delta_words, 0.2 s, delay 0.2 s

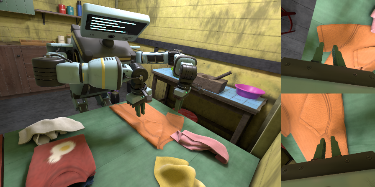R 42 354 562, 17 97 15, -74 22 -63, 16. L 249 357 654, 0 100 0, -63 0 -78, 25. Base. Camera 1203, 5 41 91, 99 -12 0

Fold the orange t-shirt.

R left 13 up 6 away 72 tipnear 5 tipleft 7 open 6 L right 8 down 3 away 2 ccw 5 open 3
